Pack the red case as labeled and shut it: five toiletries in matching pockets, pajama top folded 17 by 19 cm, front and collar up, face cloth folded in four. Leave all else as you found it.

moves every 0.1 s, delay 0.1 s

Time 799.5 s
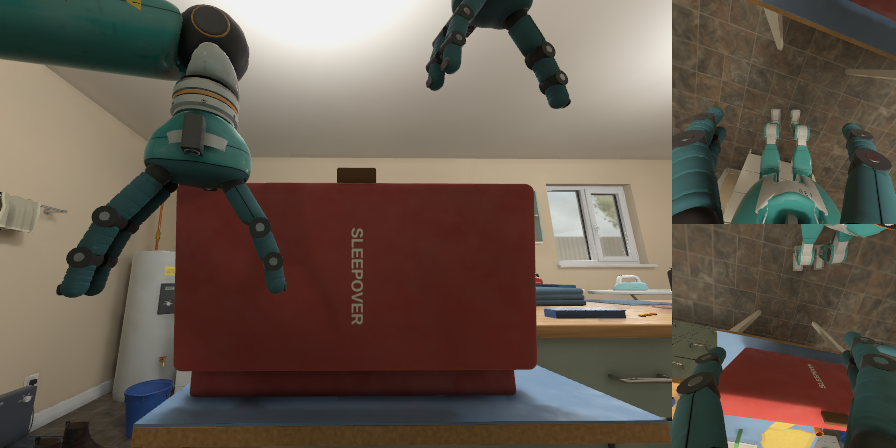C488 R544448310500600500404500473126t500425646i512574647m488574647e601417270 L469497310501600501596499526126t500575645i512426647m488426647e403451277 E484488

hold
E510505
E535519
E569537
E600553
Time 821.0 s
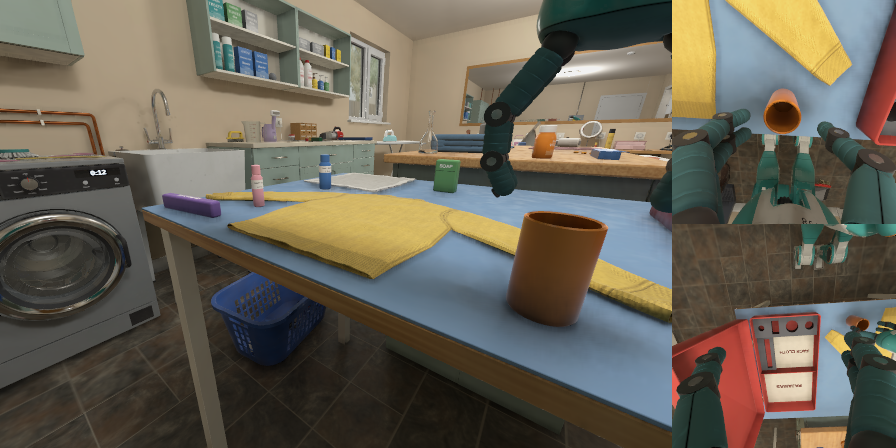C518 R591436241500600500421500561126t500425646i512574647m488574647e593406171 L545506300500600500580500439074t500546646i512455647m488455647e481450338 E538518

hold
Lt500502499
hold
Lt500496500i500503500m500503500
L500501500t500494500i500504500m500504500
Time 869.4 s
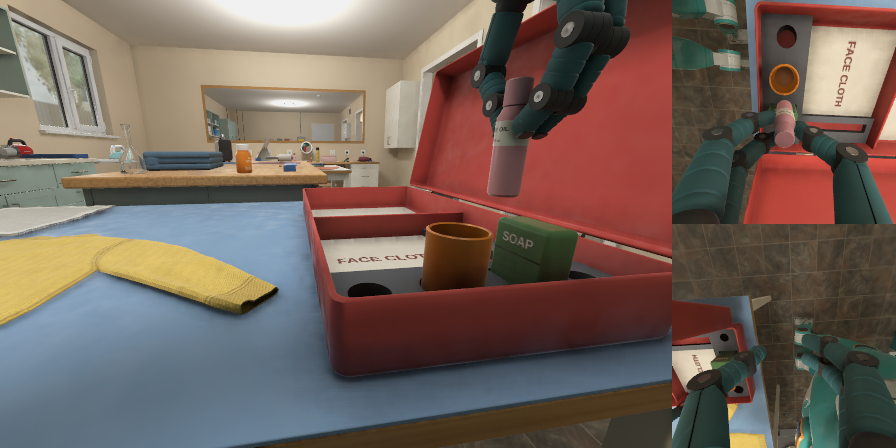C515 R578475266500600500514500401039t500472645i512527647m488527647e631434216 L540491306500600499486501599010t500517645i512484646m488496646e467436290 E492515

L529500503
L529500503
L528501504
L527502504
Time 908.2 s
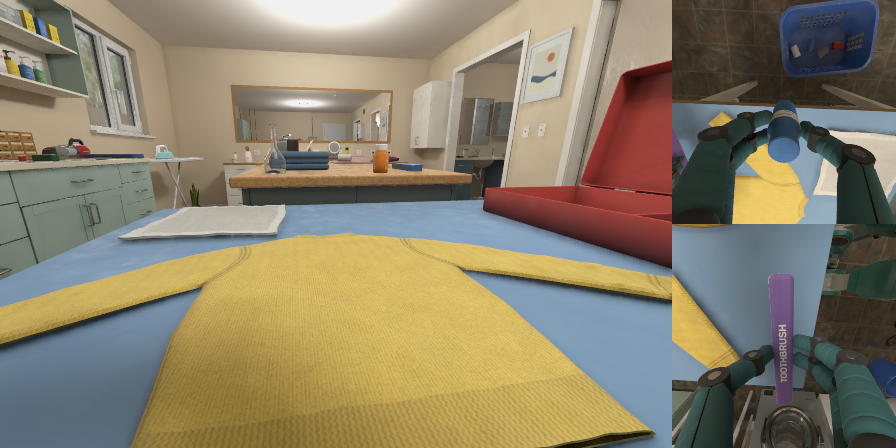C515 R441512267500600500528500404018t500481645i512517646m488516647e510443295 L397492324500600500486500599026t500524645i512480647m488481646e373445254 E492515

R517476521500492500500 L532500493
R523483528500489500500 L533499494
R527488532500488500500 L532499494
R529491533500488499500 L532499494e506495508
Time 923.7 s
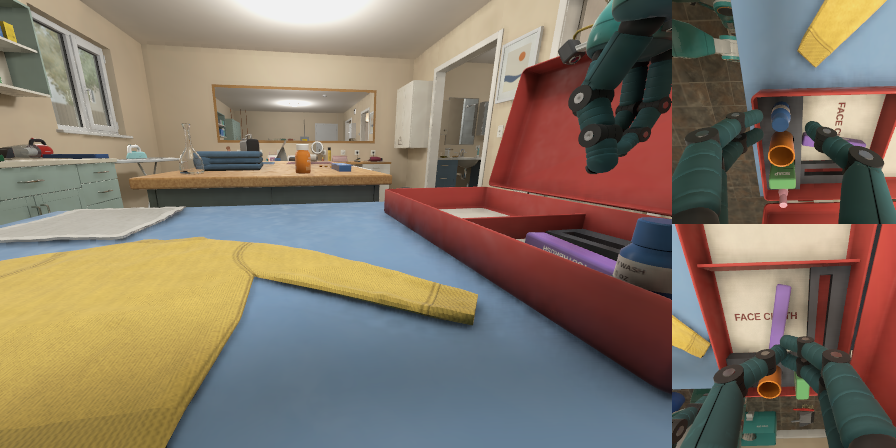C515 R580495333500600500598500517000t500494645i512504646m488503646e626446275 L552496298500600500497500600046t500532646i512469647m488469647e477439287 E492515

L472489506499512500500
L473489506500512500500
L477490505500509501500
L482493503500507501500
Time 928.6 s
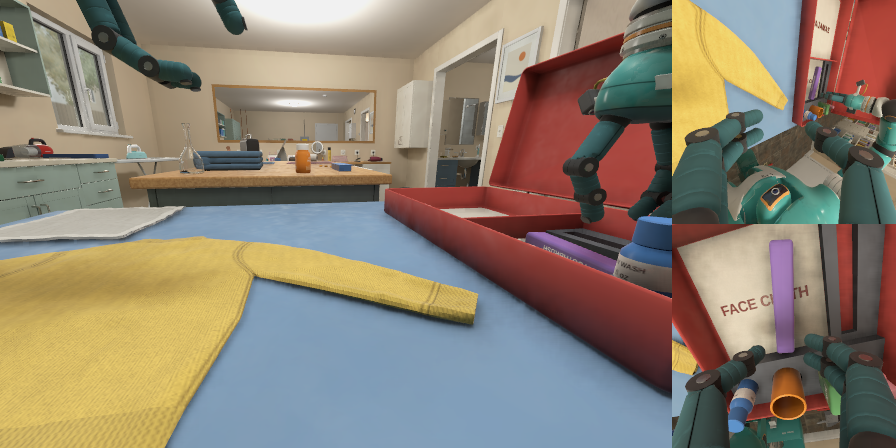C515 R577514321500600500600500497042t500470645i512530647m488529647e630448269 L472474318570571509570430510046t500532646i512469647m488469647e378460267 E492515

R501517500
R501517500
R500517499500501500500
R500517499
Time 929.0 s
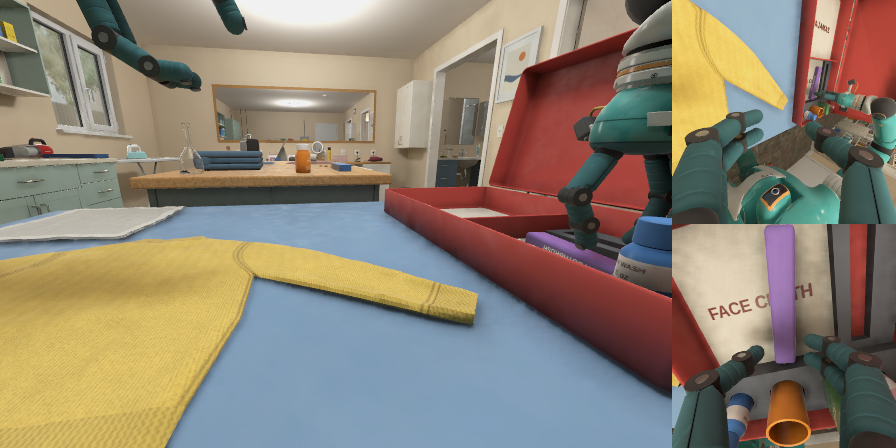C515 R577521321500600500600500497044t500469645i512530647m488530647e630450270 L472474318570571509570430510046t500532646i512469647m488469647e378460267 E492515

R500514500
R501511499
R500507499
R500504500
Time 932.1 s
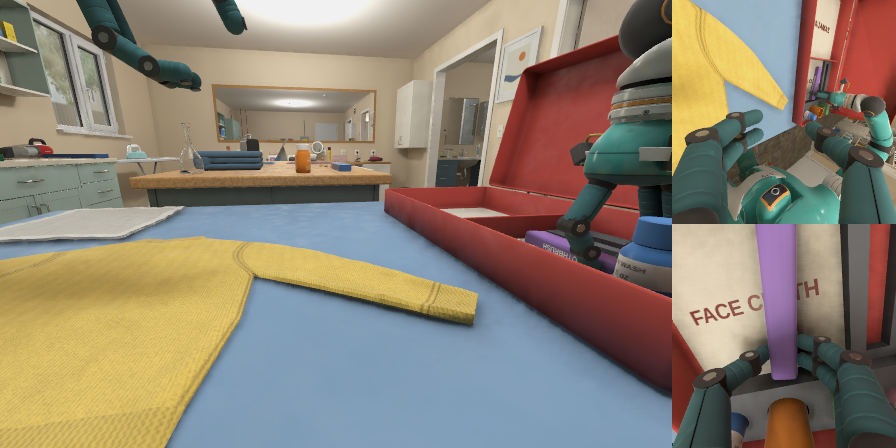C515 R577526320500600500600500496025t500478645i512520646m488520646e630450270 L472474318570571509570430510046t500532646i512469647m488469647e378460267 E492515

R500474501
R500469501
R498468501500499501500
R494471502
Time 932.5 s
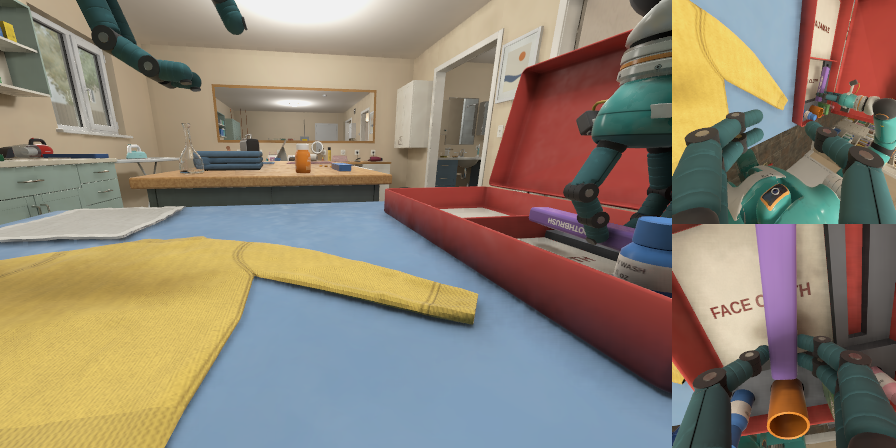C515 R577514321500600500600500497025t500478645i512520646m488520646e630448269 L472474318570571509570430510046t500532646i512469647m488469647e378460267 E492515

R490475502499499502500
R484479501499498504500e495493506
R478484501500498506500e495495507
R473487501500498508500
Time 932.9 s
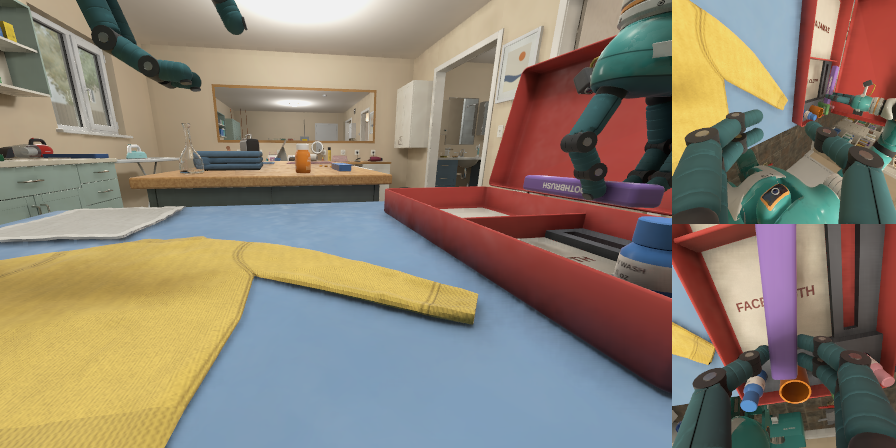C515 R572504321495600499600505499025t500478645i512520646m488520646e629446271 L472474318570571509570430510046t500532646i512469647m488469647e378460267 E492515

R471491500499497508500
R469491501499497508500
R468492501499497509500
R468492501500497509500
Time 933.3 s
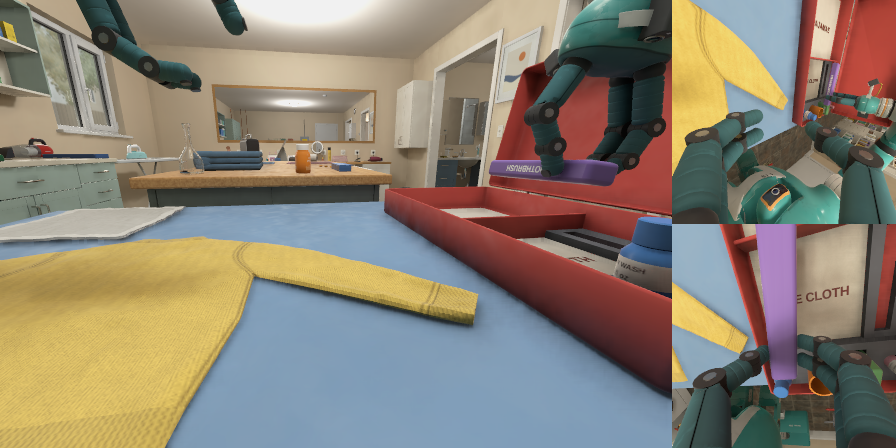C515 R558499321483599498599517503025t500478645i512520646m488520646e626446276 L472474318570571509570430510046t500532646i512469647m488469647e378460267 E492515

R468492500500497508500
R468492500499497508500
R468494500499497509500
R468495499500497509500
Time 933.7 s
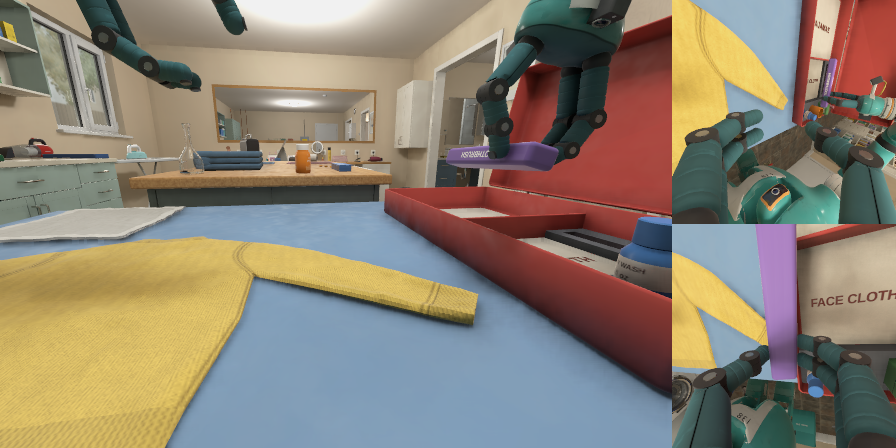C515 R546496321473596496596527507025t500478645i512520646m488520646e623447281 L472474318570571509570430510046t500532646i512469647m488469647e378460267 E492515

R468497497500498509500e492500510
R469499496499499510500
R469500495499499511500
R468501494499499510500
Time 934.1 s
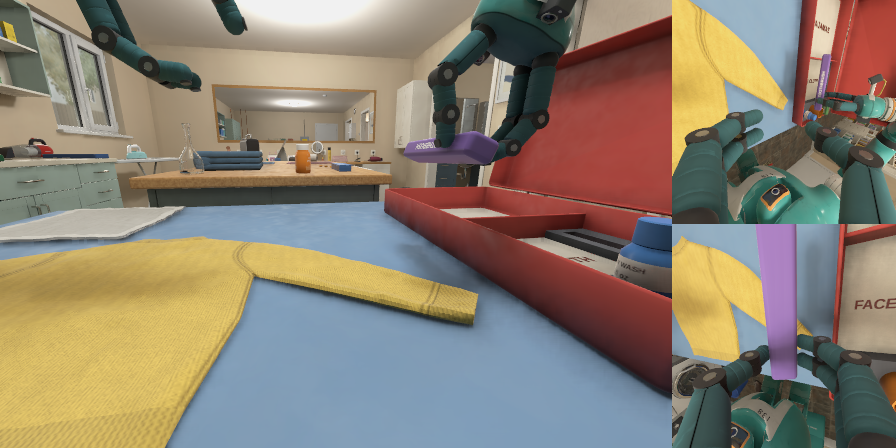C515 R530495320458591494590542510025t500478645i512520646m488520646e618449287 L472474318570571509570430510046t500532646i512469647m488469647e379460267 E492515

R468502493499499510500
R468502493499500510500
R468503493499500510500
R468502493499499510500
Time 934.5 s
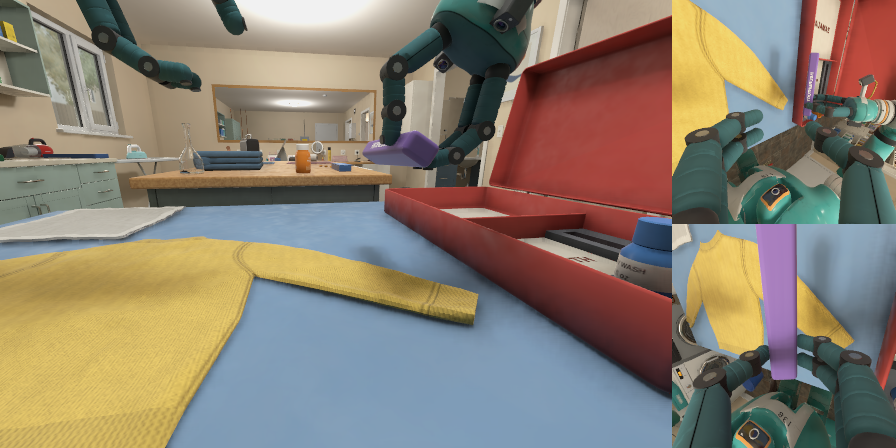C515 R516495317446584492583555510025t500478645i512520646m488520646e615452292 L472474318570571509570430510046t500532646i512469647m488469647e378460267 E492515

R468502493499499511500e490506510
R469502494499500510500
R474502495499500509500
R480502496500500507500
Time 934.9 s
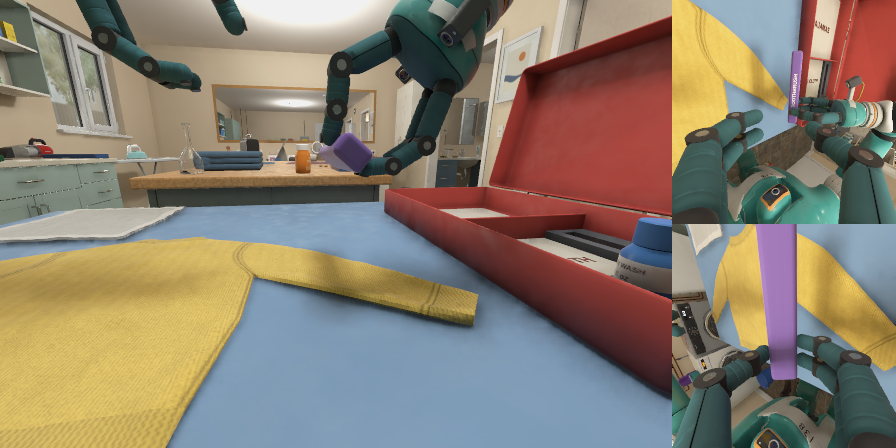C515 R502496314434575490574566510025t500478645i512520646m488520646e610456296 L472475318570571509570430510046t500532646i512469647m488469647e378461267 E492515

R486501497500500505500
R491500497
R497500499500500501500
hold
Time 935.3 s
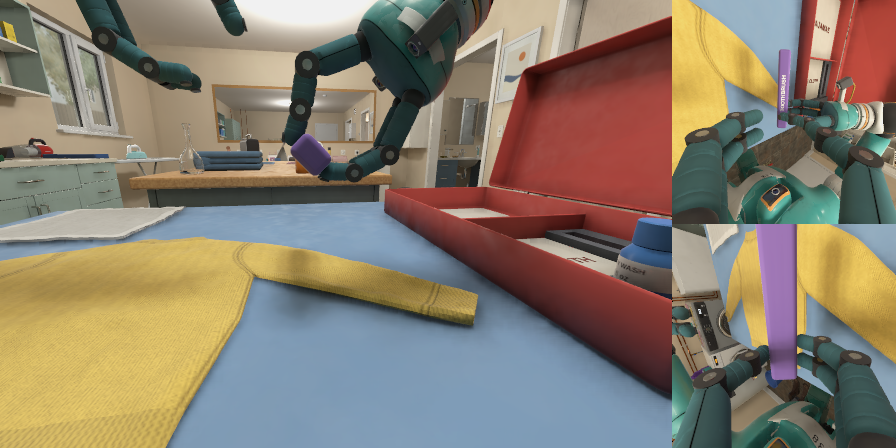C515 R496497313430571490570571509025t500478645i512520646m488520646e609457298 L472475318570571509570430510046t500532646i512469647m488469647e378461267 E492515

hold
R500500500
hold
L501501501
L502503501
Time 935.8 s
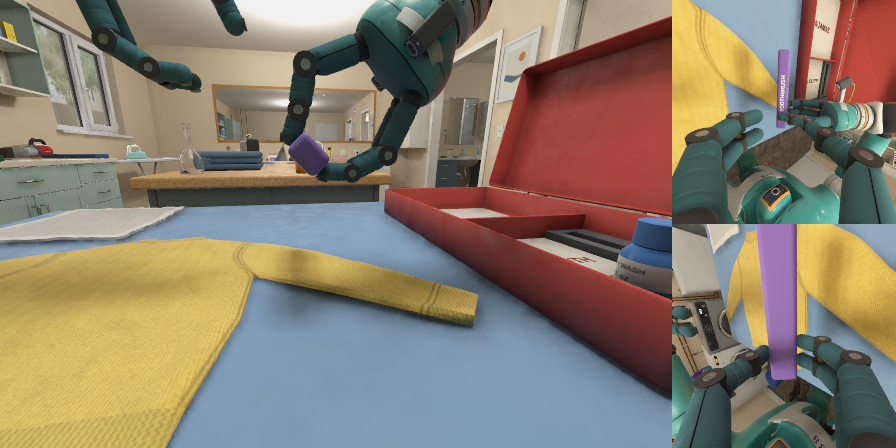C515 R496497313430570490570571510025t500478645i512520646m488520646e609457298 L472475318570571509570430510046t500532646i512469647m488469647e378461267 E492515

L504506502
L507508503
L510511504
L512514505
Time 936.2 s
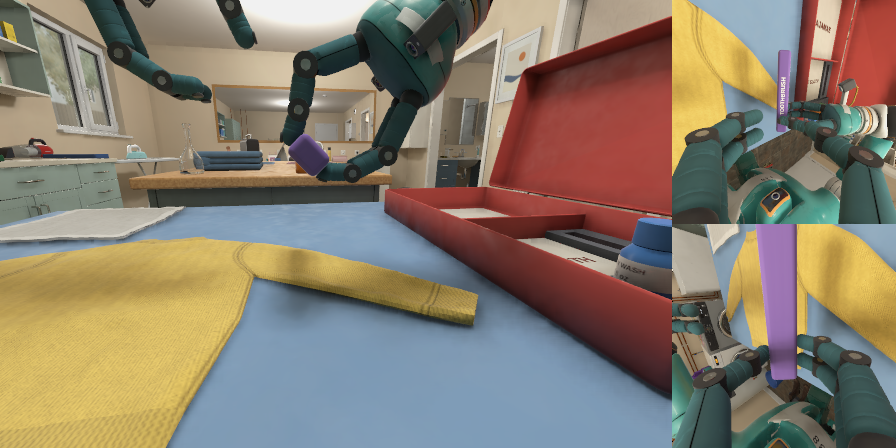C515 R496497313430570490570571510025t500478645i512520646m488520646e609457298 L475478319570571509570430510046t500532646i512469647m488469647e380462269 E492515

L513516505
L513516505
L512515505501499500500
L512514505
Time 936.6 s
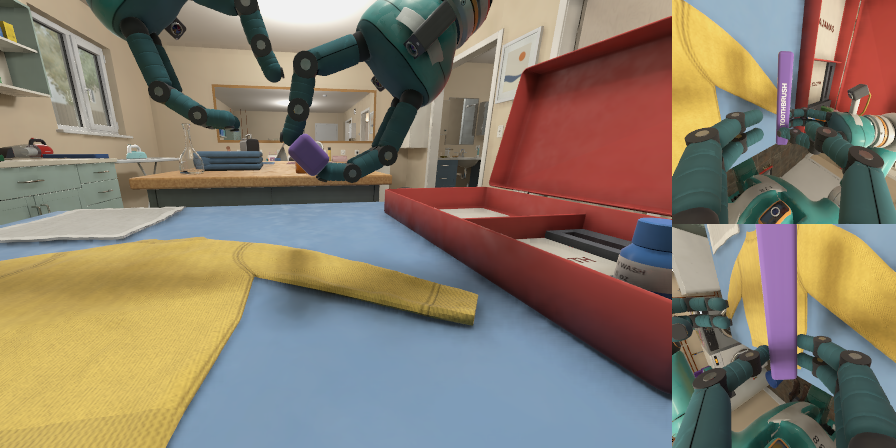C515 R496497313430570490570571510025t500478645i512520646m488520646e609457298 L480484321570571509570430510046t500532646i512469647m488469647e382465272 E492515

L510512504
L508510504
L505506503
L504504501
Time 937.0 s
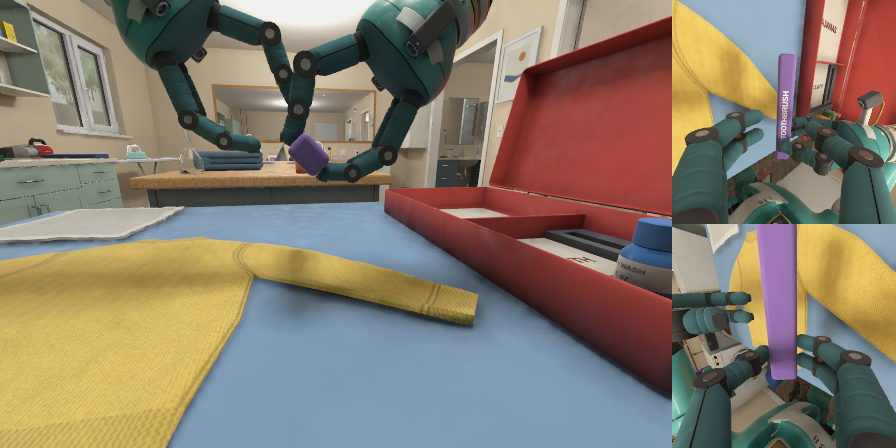C515 R496497313430570490570571510025t500478645i512520646m488520646e609457298 L484489323570571510570429510046t500532646i512469647m488469647e385468275 E492515

hold
hold
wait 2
L500501500t500495500i500505500m500504500
L501502501t500496499i500503499m500502499
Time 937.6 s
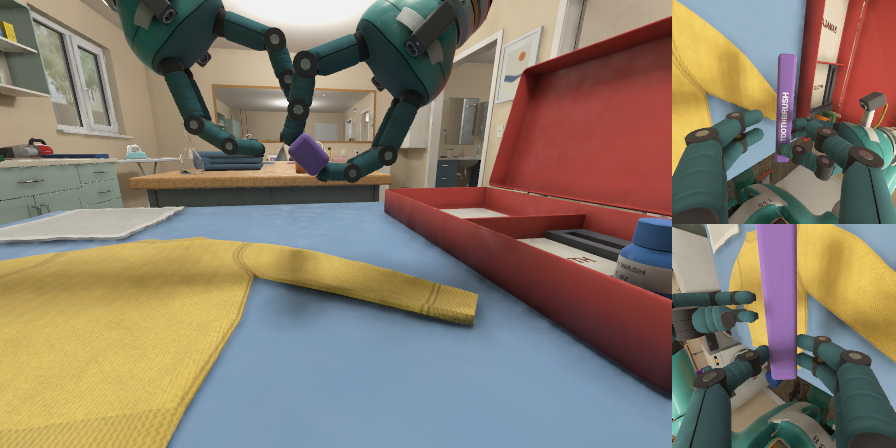C515 R496497313430570490570571510025t500478645i512520646m488520646e609457298 L485490323570571510570429510045t500532646i512469647m488470647e385468275 E492515

L504504501t500493498i500505499m500505499
L505505501t500498500i500501500m500501500
L507507501t500496500i500503500m500503500e503500503
L508508501t500501501i500501501m500501501
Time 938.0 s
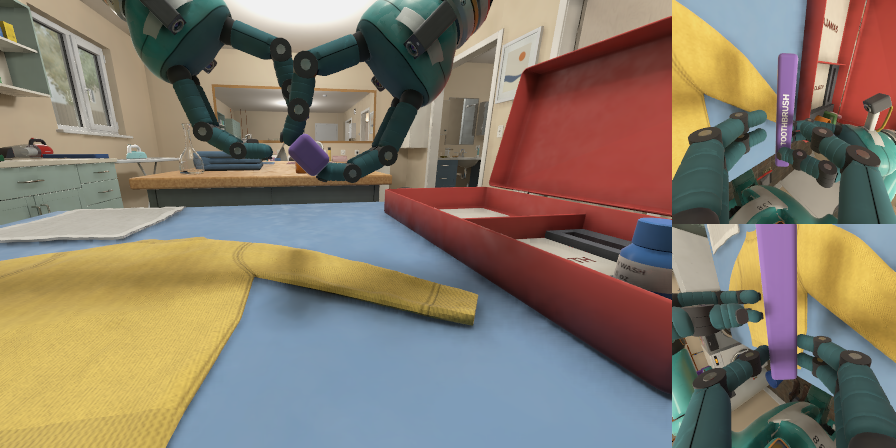C515 R496497313430570490570571510025t500478645i512520646m488520646e609457298 L487492323570571510570430510036t500527645i512473646m488473646e386469276 E492515

L509508502500500499500t500498500i500502500m500502500
L509509502t500502500i500499500m500500501
L508508502t500501500i500499500
L506506501i500499500
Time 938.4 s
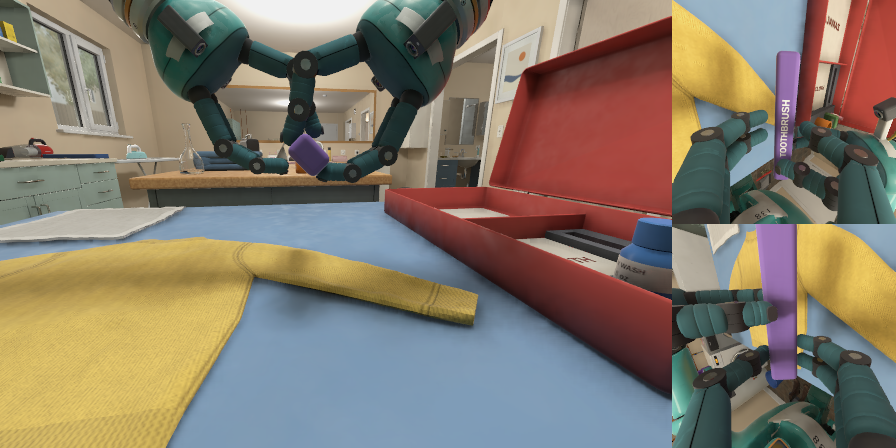C515 R496497313430570490570571510025t500478645i512520646m488520646e609457298 L490495324570570510570429510035t500526645i512474647m488474647e388470278 E492515

L504504500
L502503500m500500499
hold
hold
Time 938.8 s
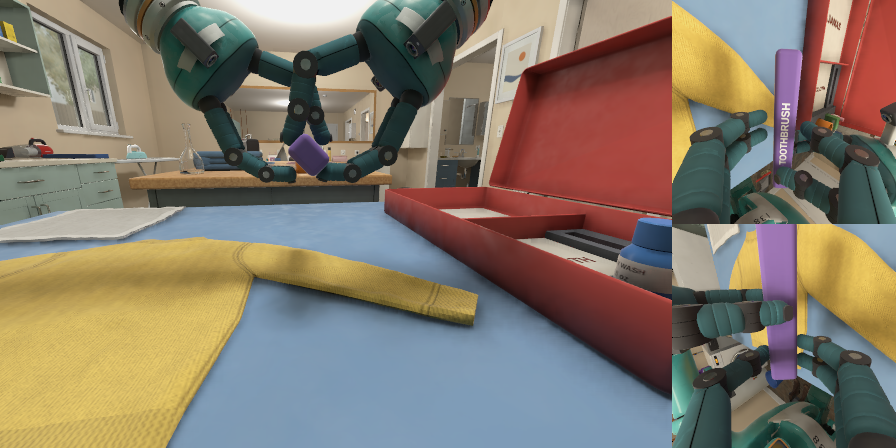C515 R496497313430570490570571510025t500478645i512520646m488520646e609457298 L492497324570570510570429510036t500527645i512474647m488474646e389471279 E492515

hold
Lt500495500i500505500m500504500
hold
Li500505500m500504500
Lt500495500i500505500m500504500
Lt500495500i500505500m500504500
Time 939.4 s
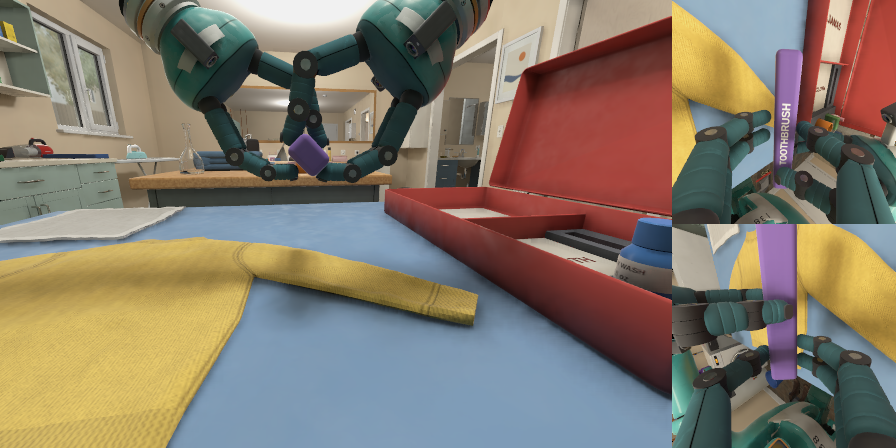C515 R496497313430570490570571510025t500478645i512520646m488520646e609457298 L492497324570570510570429510026t500522645i512479647m488478646e389471279 E492515

Li500505500m500504500
Lt500495500i500505500m500504500
Lt500501500i500501500m500504500
Lt500501500m500504501
Lt500497499i500503499m500501500
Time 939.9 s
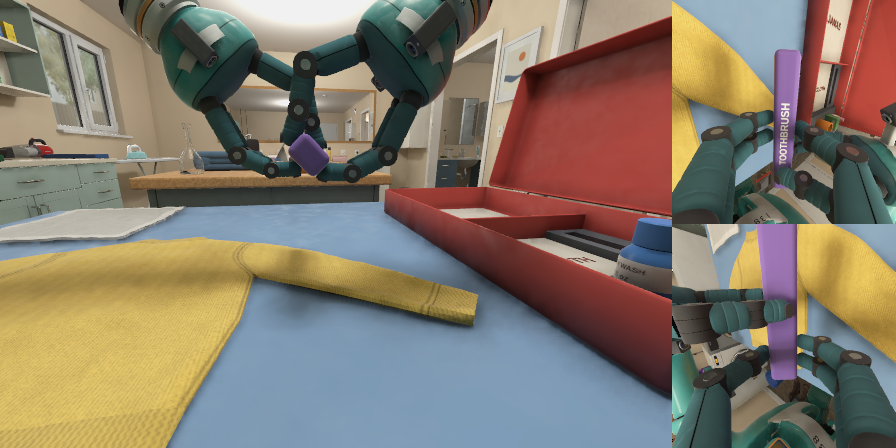C515 R496497313430570490570571510025t500478645i512520646m488520646e609457298 L492497324570570510570429510020t500519646i512482647m488482647e389471279 E492515

Lt500490497i500507498m500503499
Lt500485495i500510497m500507497
Lt500485494i500511496m500509496
Li500512496
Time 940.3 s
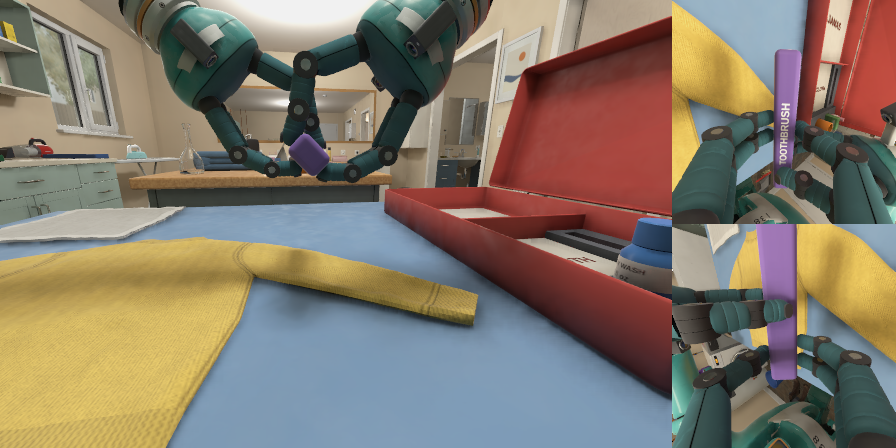C515 R496497313430570490570571510025t500478645i512520646m488520646e609457298 L492497324570570510570429510017t500517645i512483647m488483646e389471279 E492515

hold
Lt500487495
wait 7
L499500500
hold
hold
hold
Rt500506498i500495499m500495499
Rt500499500i500499500m500499500
Rt500498500i500502500m500502500
Rt500498500i500503500m500503500
Rt500497500i500504500m500504500
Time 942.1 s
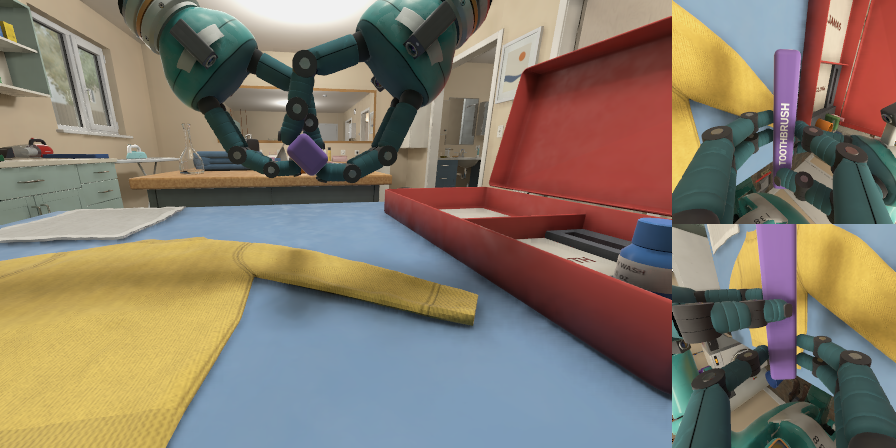C515 R496497313430570490570571510029t500475645i512521646m488521646e609457298 L492497324570570510570429510017t500517645i512483647m488483646e389471279 E492515

Rt500493500i500508500m500509500
Rt500493500i500508500
Rt500495500
hold
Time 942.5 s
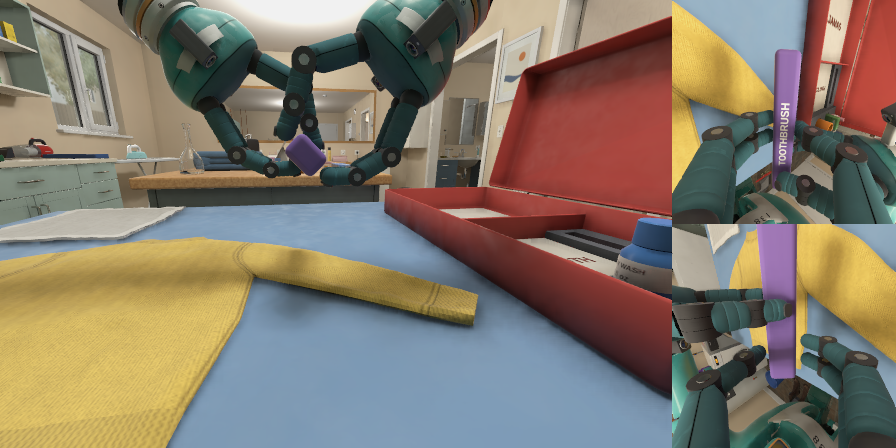C515 R496497313430570490570571510043t500469645i512529647m488529646e609457298 L492497324570570510570429510017t500517645i512483647m488483646e389471279 E492515

hold
Rm500501500
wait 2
R502498501
R505495501
R509491501
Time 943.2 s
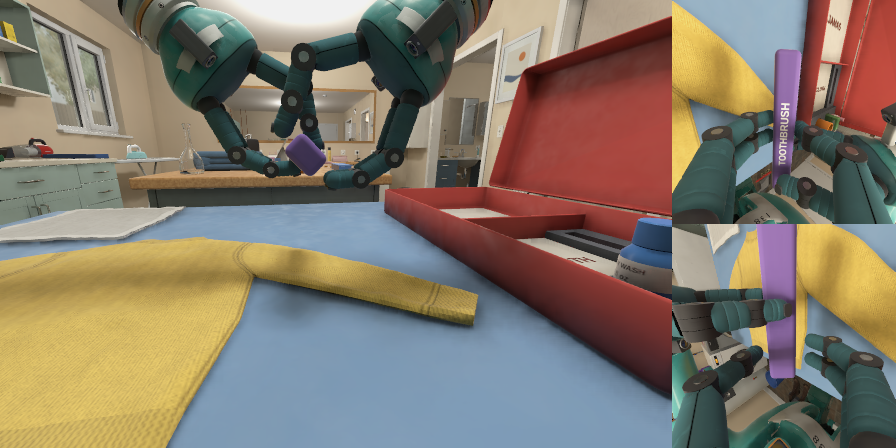C515 R497496313430570490570571510046t500468645i512531646m488531646e610457297 L492497324570570510570429510017t500517645i512483647m488483646e389471279 E492515

R513487502
R515485502
R515485502
R511489502
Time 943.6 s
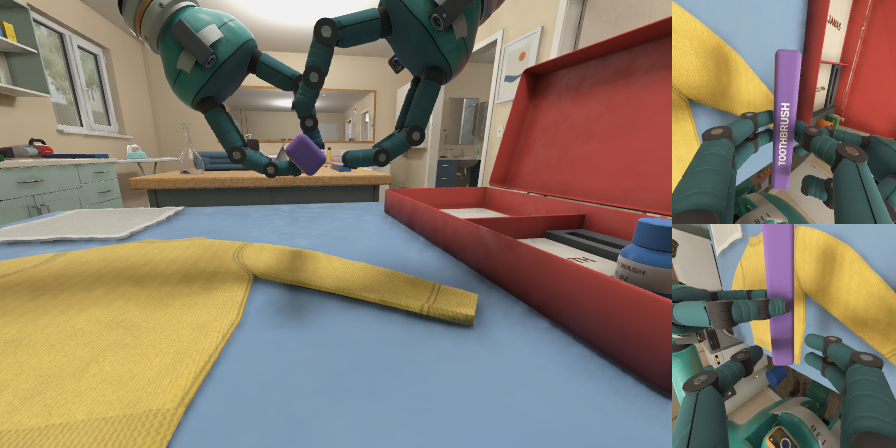C515 R502491314430570490570571510046t500468645i512531646m488531646e613455294 L492497324570570510570429510017t500517645i512483647m488483646e389471279 E492515

R506493502
R503497501
hold
hold
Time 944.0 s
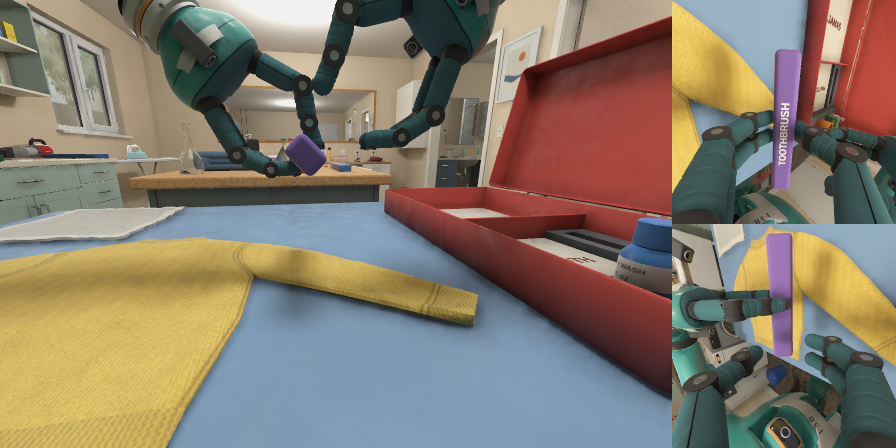C515 R505488315430570490570571510046t500468645i512531646m488531646e615454292 L492497324570570510570429510017t500517645i512483647m488483646e389471279 E492515

hold
R502500499500500499500 L499500501499500501500
R505500499500501497500 L498499502499499503500
R510499499499503495500 L496499502498496505500
R515498497499505492500 L494498504497494507500
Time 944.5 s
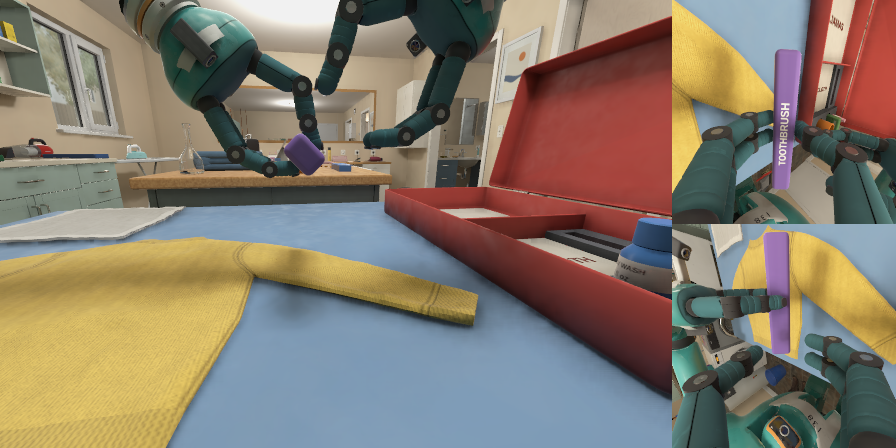C515 R506488314431572490571570509046t500468645i512531646m488531646e615453292 L491497325569572510571430511017t500517645i512483647m488483646e390471279 E492515

R521498496499507489500 L491498505495492510500
R525497496499508487500 L489498506494491512500
R526497496498508486500 L489497507494490512500
R526497495498509486500 L489497508494490513500
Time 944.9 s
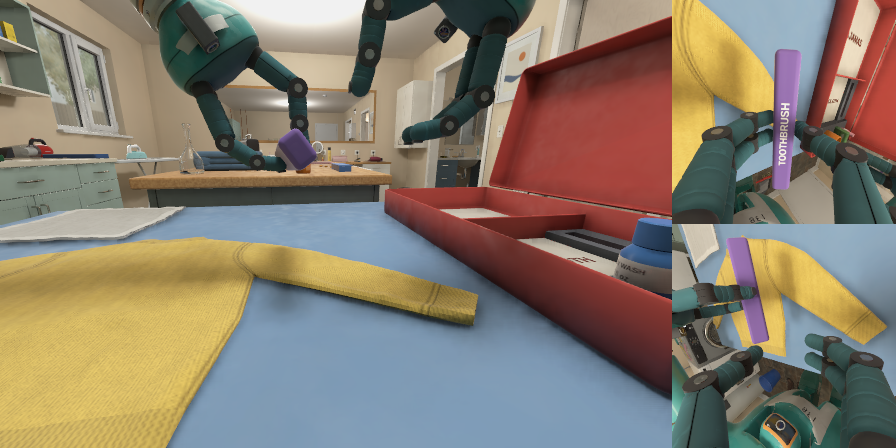C515 R516487313444583496583556499046t500468645i512531646m488531646e618448287 L486496327555583512579444526017t500517645i512483647m488483646e393463282 E492515

R526498495498509486500 L489498507494490513500
R527497496499508486500e503489492 L489498507495490513500
R527497496499508486500e502490493 L488498507495490513500
R526497495498508486500e500492496 L488497507494490513500
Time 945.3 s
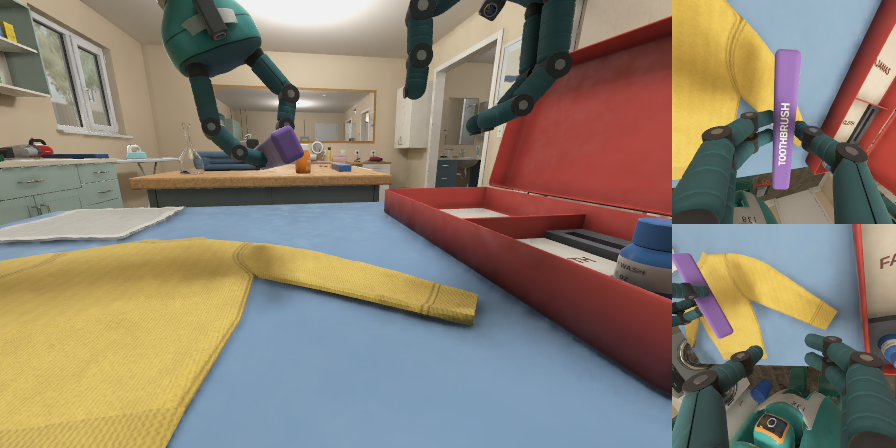C515 R527486311459591500591540488046t500468645i512531646m488531646e619444284 L482496330539591511582460541017t500517645i512483647m488483646e397457284 E492515

R526498495498508486500e501493496 L489498508494490513500
R526498496498509486500 L489499508494490513500
R526498496498509486500 L489498507494490513500
R525498496499508486500 L489498507495491512500
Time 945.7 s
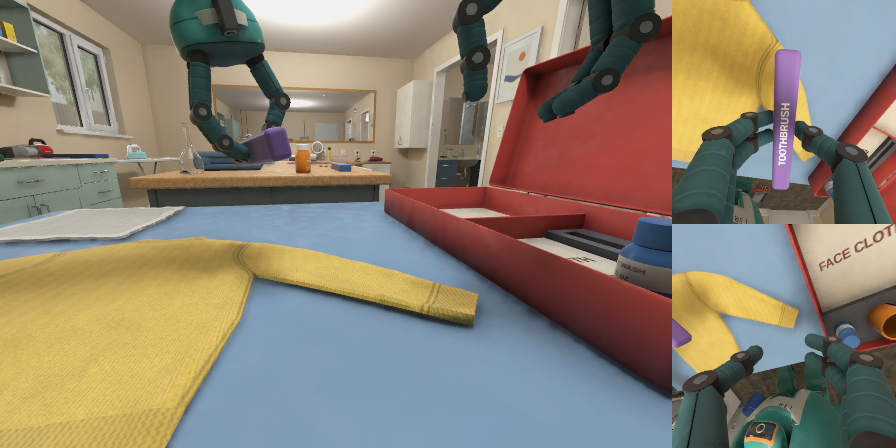C515 R539485309479598501595521475046t500468645i512531646m488531646e620441282 L476495333519598507581480556017t500517645i512483647m488483646e404452288 E492515

R522498496499507488500 L491499506495492511500
R517498497499505491500 L493499505496494508500
R512499498499503494500 L496499504498496505500
R507500499499502496500 L497500502499497504500
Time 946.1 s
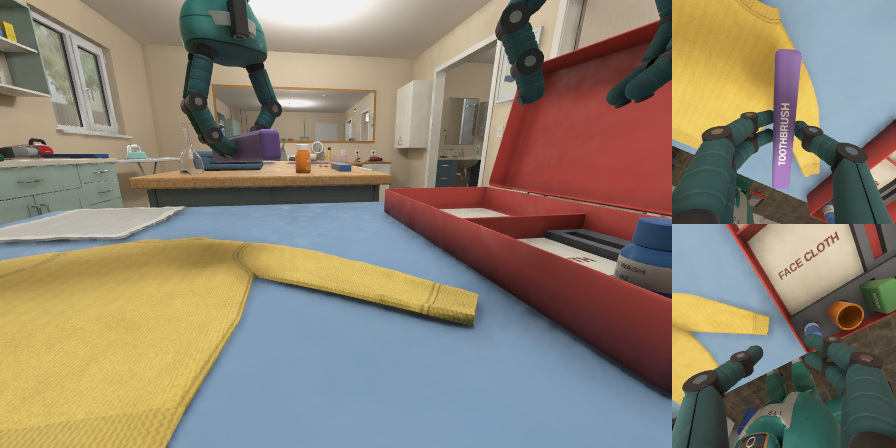C515 R549485307497600501593503464046t500468645i512531646m488531646e620440281 L472494336502600501575498566017t500517645i512483647m488483646e412448291 E492515

hold
hold
hold
B500499497
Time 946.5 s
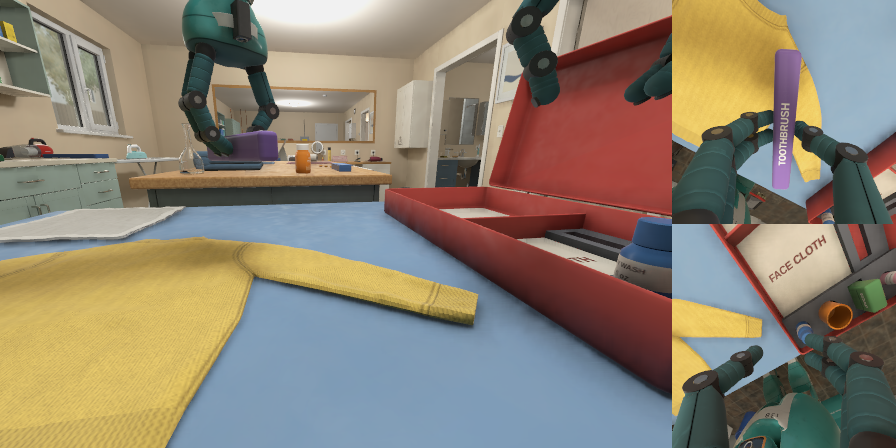C515 R551485307500600500593500463046t500468645i512531646m488531646e620440282 L471494336500600500573500568017t500517645i512483647m488483646e413448291 E492515

B501497488
B501493474
B501489461
R502500500500501500500 B502486449
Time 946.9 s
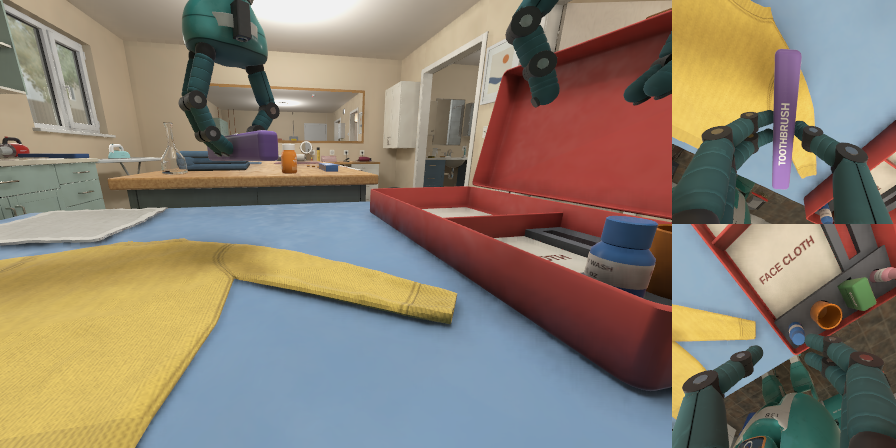C515 R551485307500600500593500463046t500468645i512531646m488531646e620440282 L471494336500600500573500568017t500517645i512483647m488483646e413448291 E492515

B502483440
R500500500500500500500 B502481433
B502480428
B502480425
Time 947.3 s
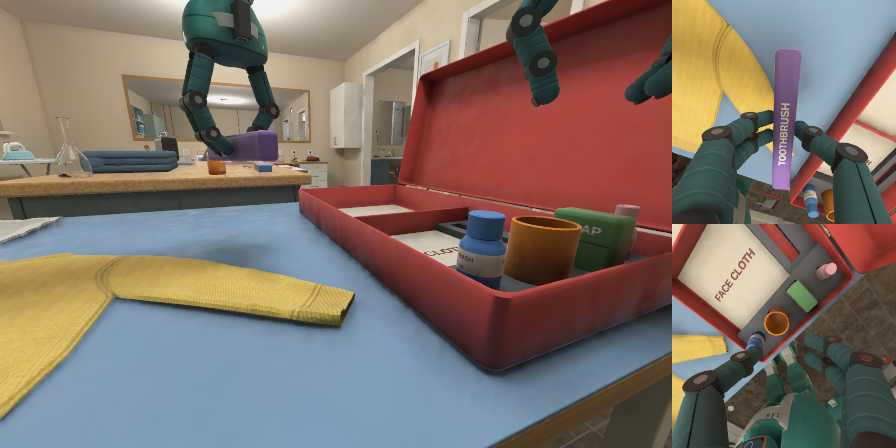C515 R551484307500600500593500463046t500468645i512531646m488531646e620440282 L471494336500600500573500568017t500517645i512483647m488483646e413448291 E492515

B502480425
B502480428
B501482434
B501484442
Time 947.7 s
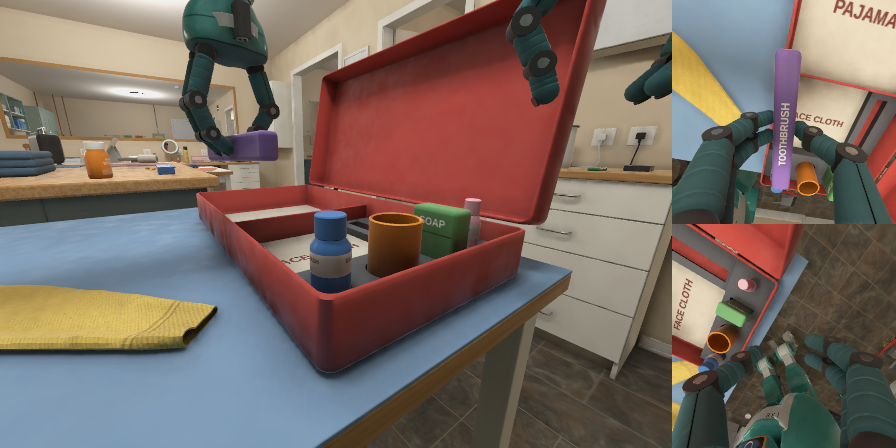C515 R551485307500600500593500463046t500468645i512531646m488531646e619440281 L471494336500600500573500568017t500517645i512483647m488483646e413448291 E492515

B502487452
B502490464
B501494477
B500497490
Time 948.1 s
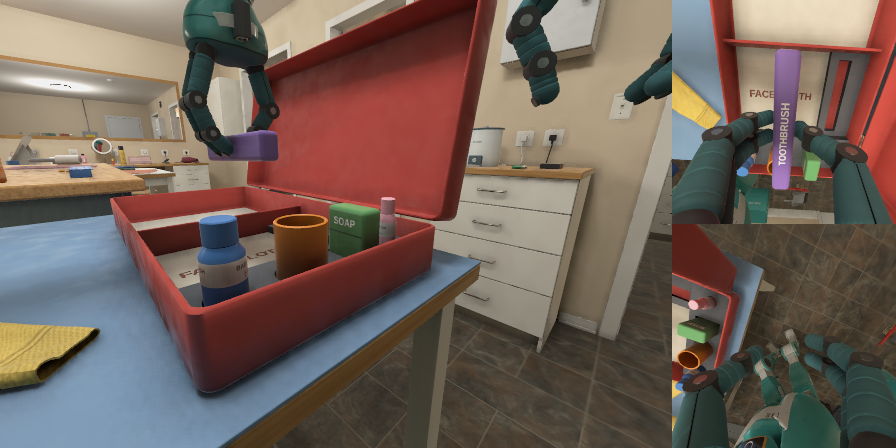C515 R551485307500600500593500463046t500468645i512531646m488531646e619440281 L471494336499600500573501568017t500517645i512483647m488483646e413448291 E492515

hold
hold
hold
hold
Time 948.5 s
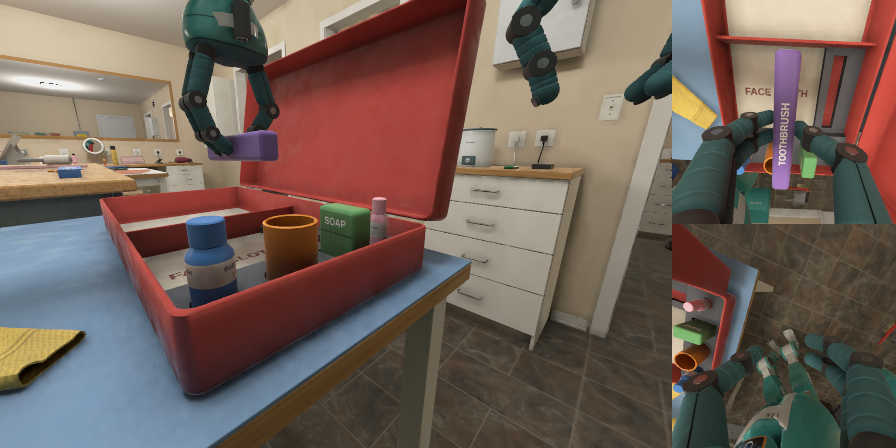C515 R551484307500600500593500463046t500468645i512531646m488531646e620440282 L471494336500600500573500568017t500517645i512483647m488483646e413448291 E492515

hold
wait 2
L501501502
L503502504
L506503507
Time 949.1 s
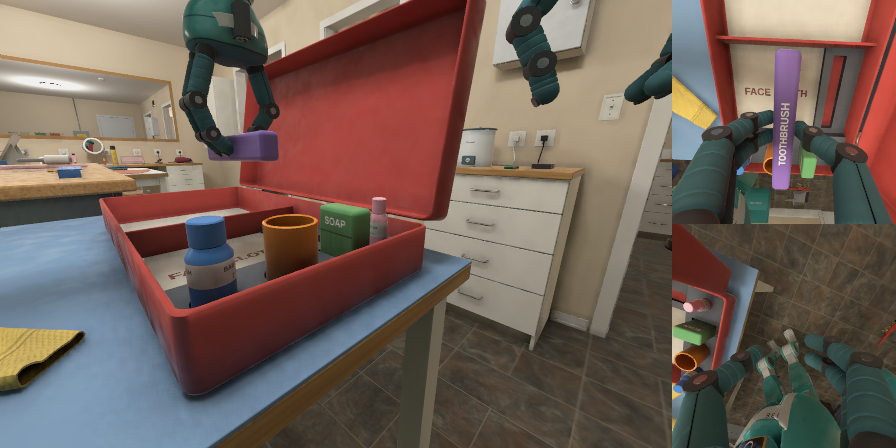C515 R551484307500600500593500463046t500468645i512531646m488531646e620440282 L471495337500600500573500568017t500517645i512483647m488483646e414448292 E492515

L509505510
L512507513
L514509516
L515509518
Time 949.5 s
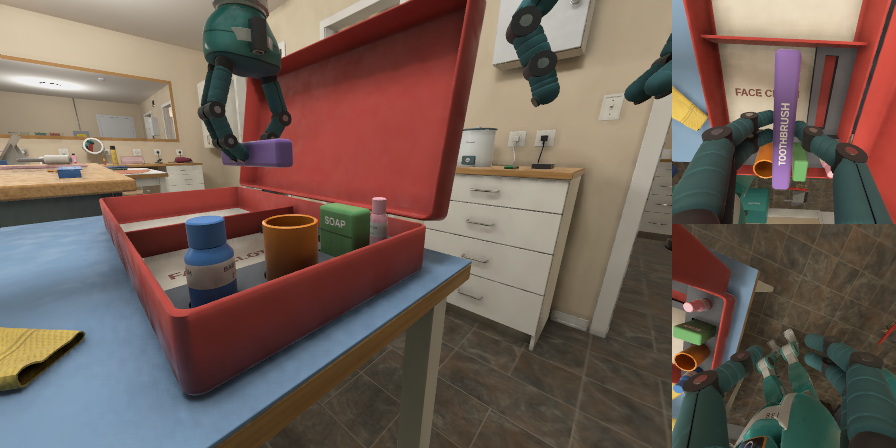C515 R551484307500600500593500463046t500468645i512531646m488531646e620440282 L475497341500600500573500568017t500517645i512483647m488483646e418449294 E492515

L516509519
L516509519
L515509518
L514511516
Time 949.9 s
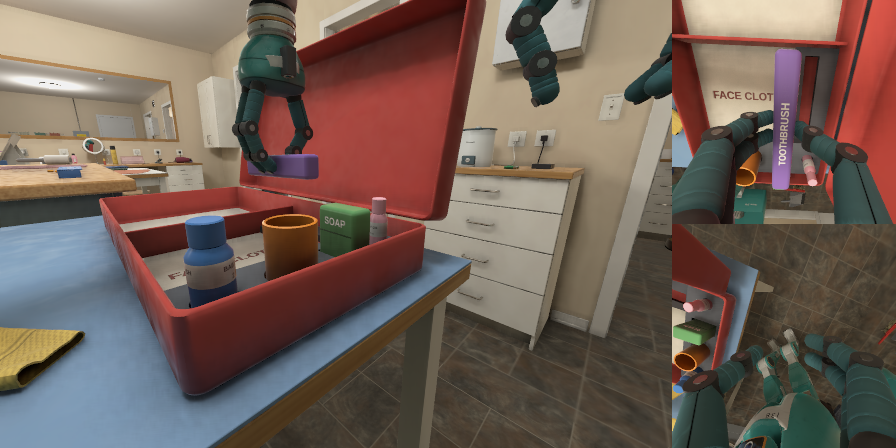C515 R551484307500600500593500463046t500468645i512531646m488531646e620440282 L483501350500600500573500568017t500517645i512483647m488483646e432452297 E492515

L513513514
L510516511
L506518508
L503521505
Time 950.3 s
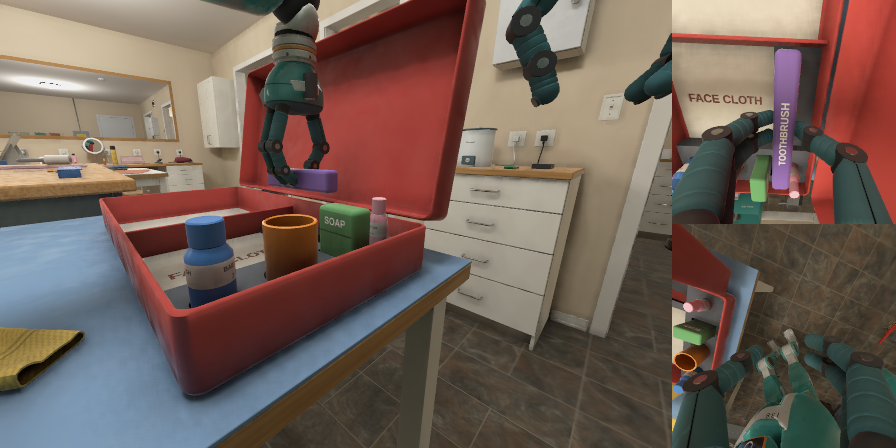C515 R551484307500600500593500463046t500468645i512531646m488531646e619440282 L487506355500600500573500568017t500517645i512483647m488483646e439455299 E492515

L502523502
L501521500
L500517500
L500511500
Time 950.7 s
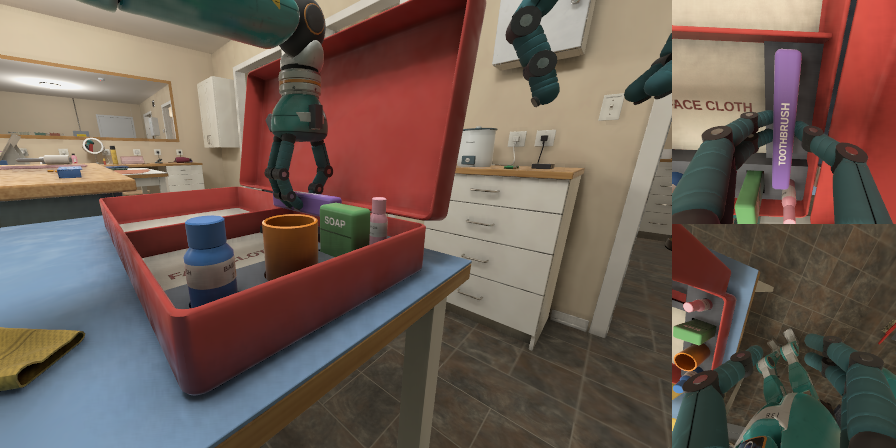C515 R551484307500600500593500463046t500468645i512531646m488531646e620440282 L488516356500600500573500568017t500517645i512483647m488483646e440461299 E492515

L500506500
L500503500
hold
hold
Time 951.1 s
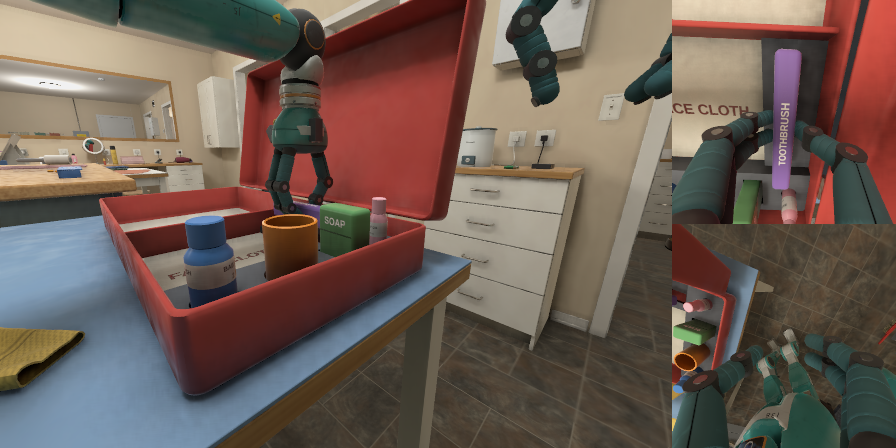C515 R551484307500600500593500463046t500468645i512531646m488531646e620440282 L488519356500600500573500568017t500517645i512483647m488483646e440462299 E492515

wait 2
L500501500500500499500
L500503500501500499500
L500504500502500498500
L501505500502499498500
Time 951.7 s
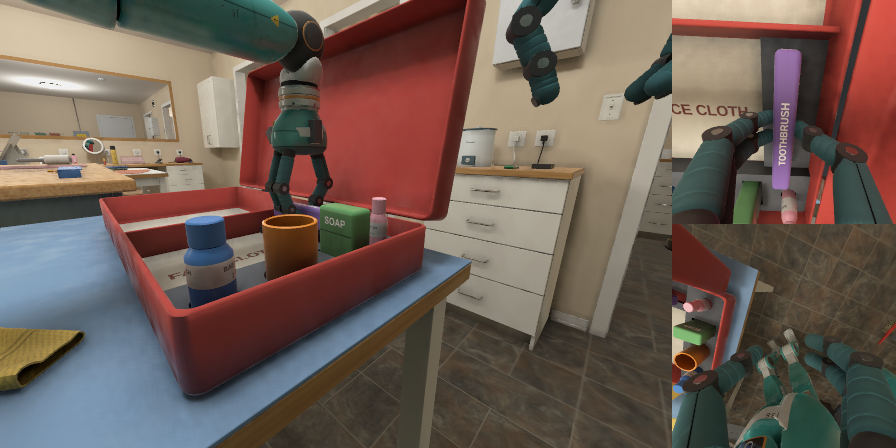C515 R551484307500600500593500463046t500468645i512531646m488531646e620440282 L488520356501600501573499568017t500517645i512483647m488483646e438462299 E492515

L500506500502499497500
L500507500
L500508501t500488496m500510497
L500507500
